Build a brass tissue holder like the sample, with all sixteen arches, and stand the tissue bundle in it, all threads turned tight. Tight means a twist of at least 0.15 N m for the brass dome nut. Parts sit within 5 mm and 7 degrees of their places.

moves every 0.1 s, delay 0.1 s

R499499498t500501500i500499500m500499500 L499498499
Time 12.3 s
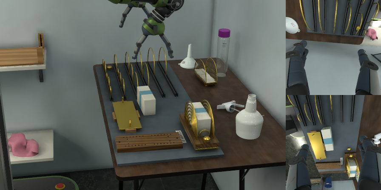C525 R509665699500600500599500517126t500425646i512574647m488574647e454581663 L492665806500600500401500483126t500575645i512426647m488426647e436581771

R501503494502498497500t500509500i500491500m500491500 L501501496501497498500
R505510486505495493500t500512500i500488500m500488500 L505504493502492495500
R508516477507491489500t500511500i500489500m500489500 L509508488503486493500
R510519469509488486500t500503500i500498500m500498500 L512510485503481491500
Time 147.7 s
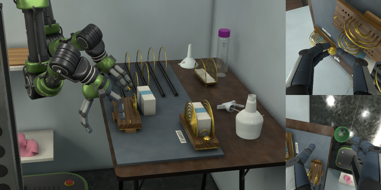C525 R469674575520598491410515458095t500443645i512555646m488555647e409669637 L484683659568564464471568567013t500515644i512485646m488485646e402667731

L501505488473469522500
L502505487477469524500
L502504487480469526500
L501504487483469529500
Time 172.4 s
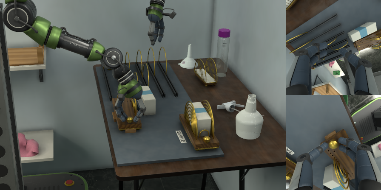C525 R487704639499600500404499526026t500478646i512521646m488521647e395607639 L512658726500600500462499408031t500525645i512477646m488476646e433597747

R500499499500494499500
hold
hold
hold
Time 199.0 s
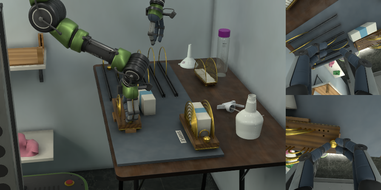C525 R487703638499600500527500404011t500485644i512513645m488512645e419607637 L512658726500600499462499408031t500525645i512477646m488476646e433597747

R499501499500571499500
R499501498500570499500
R499501498500568499500
R498501499500564498500t500504499
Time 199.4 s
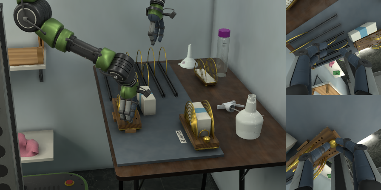C525 R487703638499600500451499413013t500483645i512514646m488513645e406607640 L512658726500600499462499408031t500525645i512477646m488476646e433597747

R498501499499557498500
R498501498499549498500m500499500
R499502498499541499500
R499502498499530499500
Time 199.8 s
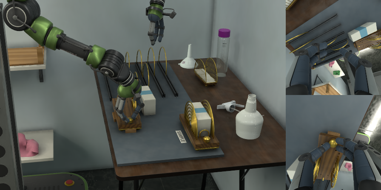C525 R487703638499600500409499458013t500483645i512514646m488513646e396607641 L512658726500600499462499408031t500525645i512477646m488476646e433597747

R499501499499518499500i500499499
hold
R498501499
Rm500499499
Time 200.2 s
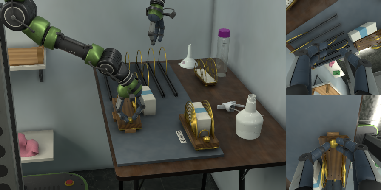C525 R487703638500600501402500478013t500484645i512514646m488514646e394606641 L512658726500600499462499408031t500525645i512477646m488476646e433597747

hold
R499499500500500500500
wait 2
Ri500498500m500499500
R499499500500500500500
hold
Rt500504499
R499500500
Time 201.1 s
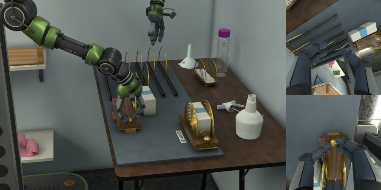C525 R487703639500600501402500479011t500485644i512514646m488513645e394606641 L512658726500600500462499408031t500525645i512477646m488476646e433597747

Rm500499500
R498501500499494499500t500501500i500499500
R497502499499484500500t500499500i500501500m500501500
R497503498499472500500t500498500i500502500m500502500
R498502498500461500500t500497500i500503500m500504500
R498502499500450500500t500497500i500504500m500505500
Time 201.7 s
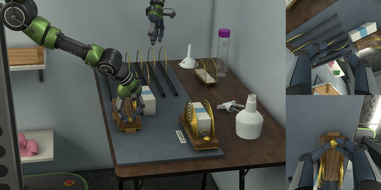C525 R487703638500600500406500465014t500483645i512515646m488513645e395606641 L512658726500600499462499408031t500525645i512477646m488476646e433596747

R499501500500441499500t500497500i500504500
R499501501501436499500
R500499501501433500500
R500498500501433500500
